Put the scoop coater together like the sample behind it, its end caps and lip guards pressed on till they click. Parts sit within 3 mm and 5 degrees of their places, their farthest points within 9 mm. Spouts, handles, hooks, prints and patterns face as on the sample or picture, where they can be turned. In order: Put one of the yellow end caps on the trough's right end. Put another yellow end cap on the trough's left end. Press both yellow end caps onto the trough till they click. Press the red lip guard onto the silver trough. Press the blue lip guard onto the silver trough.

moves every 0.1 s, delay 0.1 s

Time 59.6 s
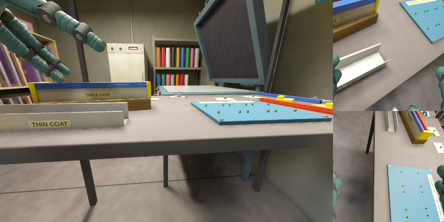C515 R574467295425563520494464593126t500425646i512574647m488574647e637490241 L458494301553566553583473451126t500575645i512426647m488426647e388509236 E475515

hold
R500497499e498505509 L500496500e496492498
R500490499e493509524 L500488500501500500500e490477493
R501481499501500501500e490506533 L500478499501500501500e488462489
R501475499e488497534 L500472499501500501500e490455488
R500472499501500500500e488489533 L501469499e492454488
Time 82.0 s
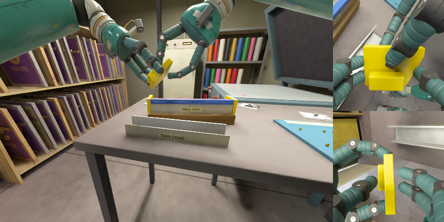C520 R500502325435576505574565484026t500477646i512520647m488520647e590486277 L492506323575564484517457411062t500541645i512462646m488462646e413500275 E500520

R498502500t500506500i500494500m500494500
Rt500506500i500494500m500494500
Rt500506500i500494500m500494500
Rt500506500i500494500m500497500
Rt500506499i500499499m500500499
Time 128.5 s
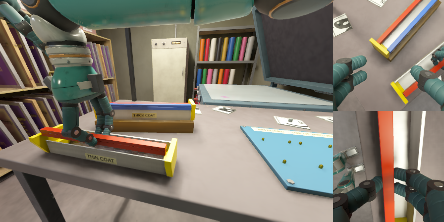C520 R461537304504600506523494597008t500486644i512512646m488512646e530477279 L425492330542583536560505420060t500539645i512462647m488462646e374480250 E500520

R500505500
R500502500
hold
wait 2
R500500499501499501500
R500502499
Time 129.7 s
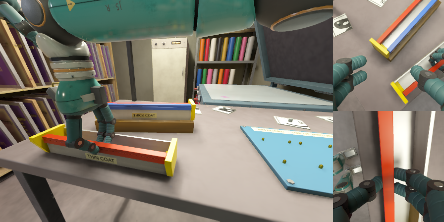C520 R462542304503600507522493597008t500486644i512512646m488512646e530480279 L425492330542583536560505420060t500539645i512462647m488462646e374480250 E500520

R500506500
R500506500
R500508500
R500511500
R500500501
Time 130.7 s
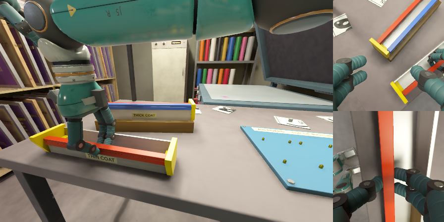C520 R461543304503600507522493597008t500487644i512512646m488512646e530480279 L425492330542583536560505420060t500539645i512462647m488462646e374480250 E500520

R501500499t500523488i500481491m500480491
R501499499t500509496i500492497m500492497
Rt500499500i500501500m500501500
R500498500t500498500i500502500m500502500
R500493500t500497500i500503500m500503500
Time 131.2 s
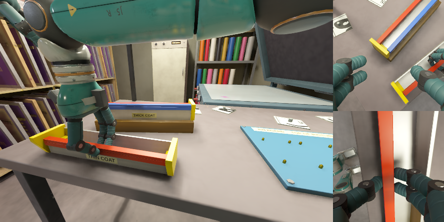C520 R462543304503600507522493597013t500484645i512515647m488514647e530480279 L425492330542583536560505420060t500539645i512462647m488462646e374480250 E500520

R500485500501501500500
R503476501504504502500
R507470503507508504500t500497500i500504500m500505500
R517472509510514507500t500497501i500504500
R527477515512519509500
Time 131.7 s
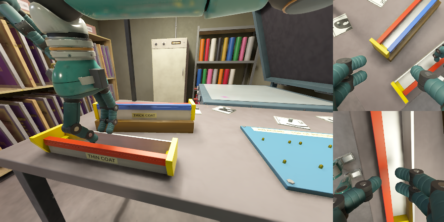C520 R464532305500599514531487594019t500481645i512518646m488518647e534475281 L425492330542583536560505420060t500539645i512462647m488462646e374480250 E500520

R536482519513521510500t500498501i500502500
R542484523513522511500
R546486525511522511500
R549487527509522511500e552503498
R550488528508521511500
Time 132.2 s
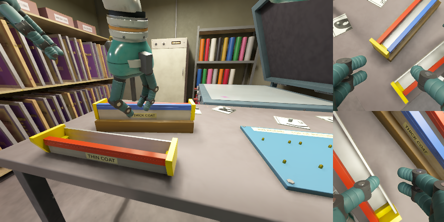C520 R485523317491592538567478570024t500479646i512520647m488520647e560471285 L425492330542583536560505420060t500539645i512462647m488462646e374480250 E500520

R550490528507519511500
R550490528505517510500
R549489528503516510500
R546489526502515509500
R542489524501512507500
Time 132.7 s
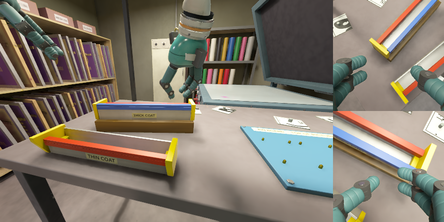C520 R512516331488586550590488542024t500479646i512520647m488520647e586473279 L425492330542583536560505420060t500539645i512462647m488462646e374480250 E500520

R532491519500508505500
R522493513500506504500
R511496507
R504499502500501500500
hold
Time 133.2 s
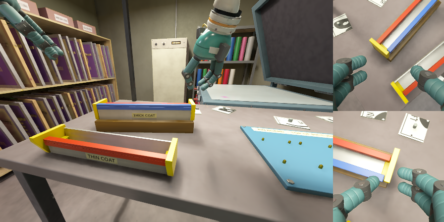C520 R524513339488585552595495531024t500479646i512520647m488520647e597472275 L425492330542583536560505420060t500539645i512462647m488462646e374480250 E500520

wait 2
B501499499
B502496498
B503493496
B504490494
B506487492
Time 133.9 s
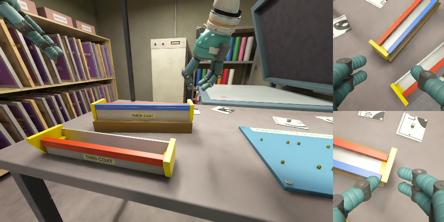C520 R524513338488585552595494531024t500479646i512520647m488520647e597472275 L425492330542583536560505420060t500539645i512462647m488462646e374480250 E500520

B507484491
B508481489
B509479488
B510477486
B511474485
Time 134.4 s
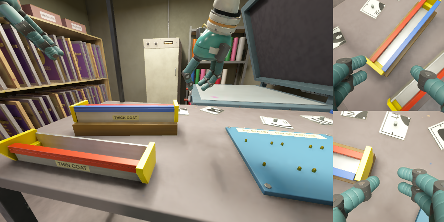C520 R524513338488585552595494531024t500479646i512520647m488520647e597472275 L425492330542583536560505420060t500539645i512462647m488462646e374480250 E500520

B512472484
B514470483
B514468481
B515466480
B515464479
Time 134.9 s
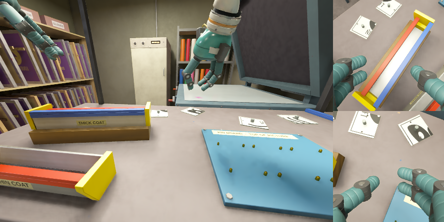C520 R524513338488585552595494531024t500479646i512520647m488520647e597472275 L425492330542583536560505420060t500539645i512462647m488462646e374480250 E500520

B516463479
B516462478
B517461477
B517460477
B517460477
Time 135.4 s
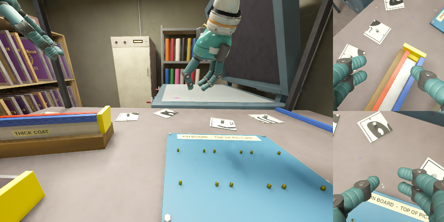C520 R524513338488585552595494531024t500479646i512520647m488520647e599472275 L425492330542583536560505420060t500539645i512462647m488462646e376480252 E500520

B517459476
B517459476
B517459476
B518460477
B517461477
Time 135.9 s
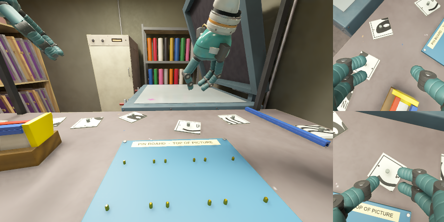C520 R524513338488585552595494531024t500479646i512520647m488520647e596472275 L425492330542583536560505420060t500539645i512462647m488462646e374480250 E500520

B517461477
B516462478
B516463479
B515464479
B515466480
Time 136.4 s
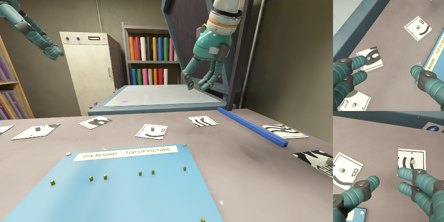C520 R524513338488585552595494531024t500479646i512520647m488520647e599472275 L425492330542583536560505420060t500539645i512462647m488462646e376480252 E500520

B514468481
B513470483
B512472484
B511474485
B510476486
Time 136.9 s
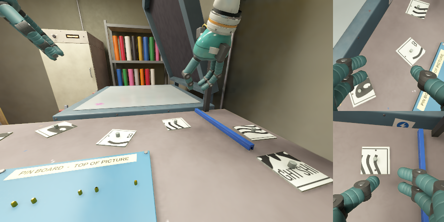C520 R524513338488585552595494531024t500479646i512520647m488520647e598472275 L425492330542583536560505420060t500539645i512462647m488462646e375480252 E500520

B509479487
B509482489
B507485491
B506487493
B504490494
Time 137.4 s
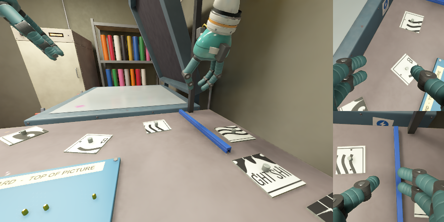C520 R524513338488585552595494531024t500479646i512520647m488520647e596472274 L425492330542583536560505420060t500539645i512462647m488462646e374480250 E500520

B503493496
B502496497
hold
hold
hold
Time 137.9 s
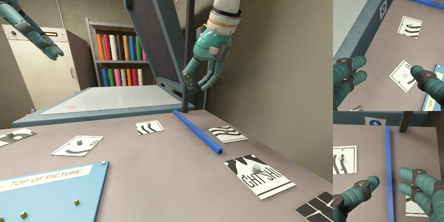C520 R524513338488585552595494531024t500479646i512520647m488520647e596472275 L425492330542583536560505420060t500539645i512462647m488462646e374480250 E500520

hold
hold
R499509503496500499500
R498517506492500498500
R497522508488500497500
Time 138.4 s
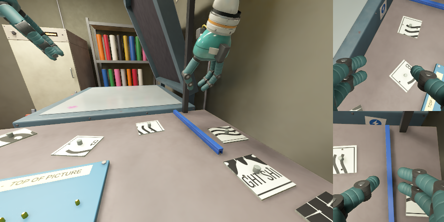C520 R524514339489586550595494531024t500479646i512520647m488520647e596472275 L425492330542583536560505420060t500539645i512462647m488462646e374480250 E500520

R496522509486500497500
R496523509484500496500
R496523508484500496500
R496523508484500496500
R496523509485500496500
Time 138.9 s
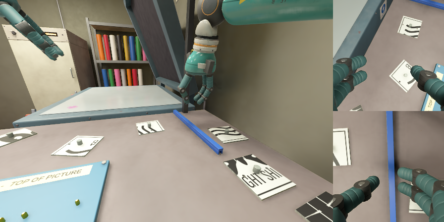C520 R523527343495596526595497532024t500479646i512520647m488520647e583475280 L425492330542583536560505420060t500539645i512462647m488462646e374480250 E500520

R497521508488500497500
R498518506492500498500
R499510504496500499500
hold
R500500500
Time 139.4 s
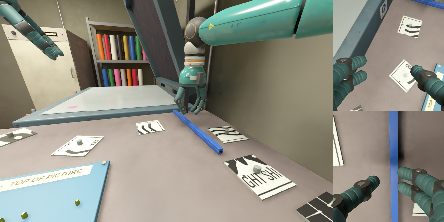C520 R522536346499600507595499532024t500479646i512520647m488520647e568478284 L425492330542583536560505420060t500539645i512462647m488462646e374480250 E500520

hold
R502503500
R506517501500501500500
R509532502500502500500
R507532502
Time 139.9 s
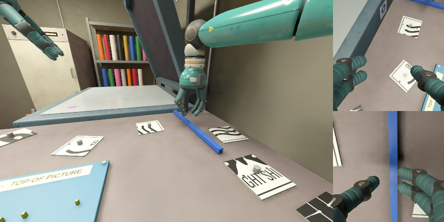C520 R523539346499600507595499532024t500479646i512520647m488520647e568479283 L425492330542583536560505420060t500539645i512462647m488462646e374480250 E500520

R503521501
R500510500
hold
hold
hold
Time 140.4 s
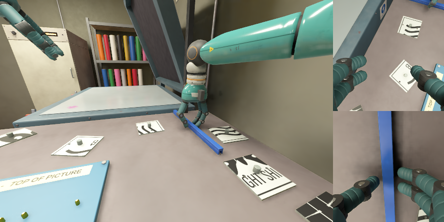C520 R525549347499600507595499531024t500479646i512520647m488520647e568484283 L425492330542583536560505420060t500539645i512462647m488462646e374480250 E500520

R500501500t500505500i500495500m500495500
hold
R500501500t500505500i500495500m500495500
Rt500505500i500495500m500495500
Rt500505500i500495500m500495500
Rt500501500i500498500m500497500
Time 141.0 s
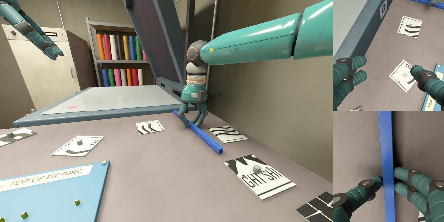C520 R525550347499600507595499531012t500485646i512514647m488514647e568485283 L425492330542583536560505420060t500539645i512462647m488462646e374480250 E500520

Rt500511495i500492497m500491497
Rt500523488i500483492m500483492
Rt500531481i500477488m500476487
Rt500529483m500477488
Rt500529483i500476489m500476488
hold
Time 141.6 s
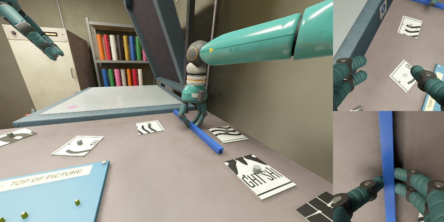C520 R525550347499600507595499531008t500487645i512513646m488513646e568485283 L425492330542583536560505420060t500539645i512462647m488462646e374480250 E500520

R500498500
R500493500
R499484500501499500500
R496473499503495500500
R492464496505490499500
R479464491508483497500
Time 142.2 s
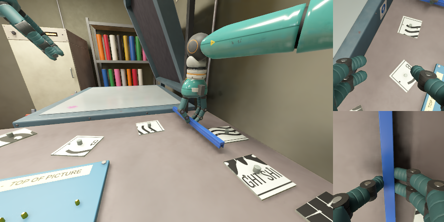C520 R524543347499600509594498534008t500487645i512513646m488513646e570481283 L425492330542583536560505420060t500539645i512462647m488462646e374480250 E500520

R466468488510477495500
R456474485510475493500
R453477483509475493500
R452480483507477493500
R451481483506479493500
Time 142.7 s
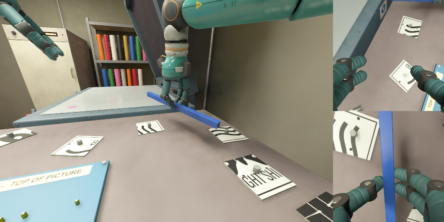C520 R506527341502597525573482566008t500487645i512513646m488513646e565472284 L425492330542583536560505420060t500539645i512462647m488462646e374480250 E500520

R451482483504480493500
R451482483503481494500
R454483484501483495500
R459484486500485495500
R468486489499489496500
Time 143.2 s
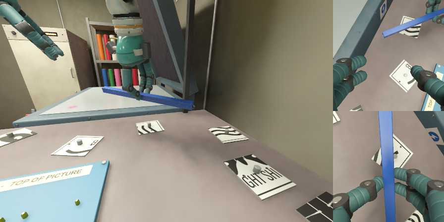C520 R480517332503595532542469585008t500487645i512513646m488513646e545465283 L425492330542583536560505420060t500539645i512462647m488462646e374480250 E500520

R478489492499494498500
R489494496499497500500
hold
R500500501500500500500
hold
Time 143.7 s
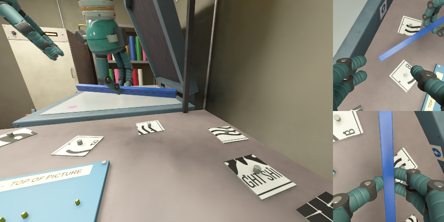C520 R469513329503595531531469590008t500487645i512513646m488513646e535462281 L425492330542583536560505420060t500539645i512462647m488462646e374480250 E500520

R500500500
hold
B499502501
B498504503
B497507505
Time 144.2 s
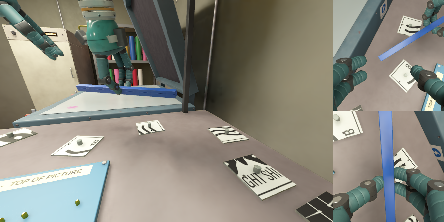C520 R469513329503595532531469590008t500487645i512513646m488513646e535462281 L425492330542583536560505420060t500539645i512462647m488462646e373480250 E500520

B496510507
B494513509
Rt500528484i500476488 B493515511
B492518513
B491520514
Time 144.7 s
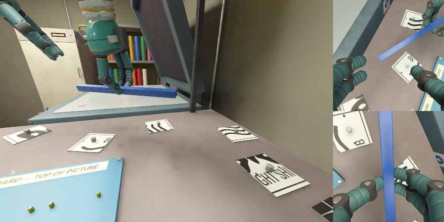C520 R469513329503595532531469590008t500487645i512513646m488513646e533462281 L425492330542583536560505420060t500539645i512462647m488462646e372480249 E500520

B489523516
B488525518
B487527520
B486529521
B486531522
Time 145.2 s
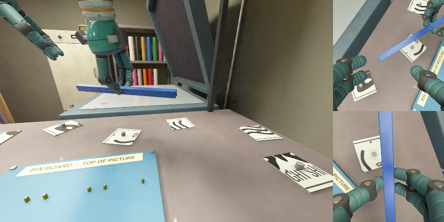C520 R469513329503595532531469590008t500487645i512513646m488513646e535462281 L425492330542583536560505420060t500539645i512462647m488462646e374480250 E500520

B485533524
B484534525
B483536526
R500499499 B482537526
B482538527
